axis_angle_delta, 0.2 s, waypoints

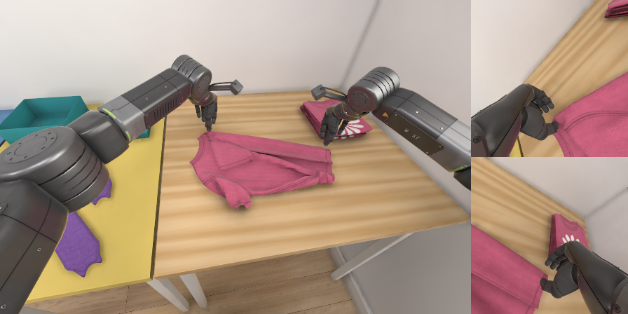R 583 -391 60, -11 5 -99, 93 -35 -12, 27, tips 15 26 124, 21 68 126, 4 68 125, -13 69 121, -28 70 109. L 705 -47 58, -6 2 -100, -96 28 7, 27, tips 14 -26 125, 21 -68 126, 4 -68 126, -12 -68 122, -27 -70 109. Base. Camera 166 -18 477, 67 -14 -73, -18 -98 3

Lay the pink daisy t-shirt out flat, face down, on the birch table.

right position: 0.1 -0.2 -1.6; rotation: -0.24 -0.27 -0.93 0.5; gripper: 2.7; thumb: 0.0 0.0 0.0; index: 0.0 0.0 0.0; middle: 0.0 0.0 0.0; ring: 0.0 0.0 0.0; little: 0.0 0.0 0.0
left position: 0.1 -0.3 -1.6; rotation: 0.01 -0.62 -0.79 0.1; gripper: 2.7; thumb: 0.0 0.0 0.0; index: 0.0 0.0 0.0; middle: 0.0 0.0 0.0; ring: 0.0 0.0 0.0; little: 0.0 0.0 0.0
base: 0.0 0.0 0.0
